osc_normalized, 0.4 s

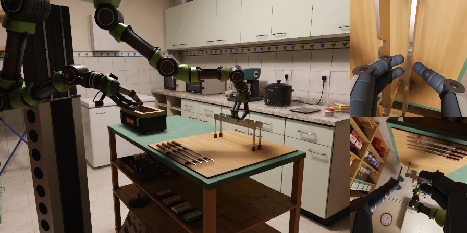R 439 -83 289, 53 59 -60, -84 41 -34, 34, tips 0 -26 146, 12 25 147, -12 25 147. L 679 489 138, -9 -16 -98, 50 85 -18, 14, tips 0 16 145, 12 -16 146, -12 -15 147. Base. Camera 1025 -883 440, -46 87 -20, 89 46 -2

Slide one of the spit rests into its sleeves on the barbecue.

[0.000, 0.000, 0.000, 0.000, 0.000, 0.000, 0.47, 0.000, 0.000, 0.000, 0.000, 0.000, 0.000, 0.000, 0.000, 0.000, 0.000, 0.000, 0.000, 0.000, 0.000, 0.000, 0.83, 0.000, -0.020, 0.000, 0.000, 0.020, 0.000, 0.000, 0.026, -0.006, 0.000, 0.000, 0.000]
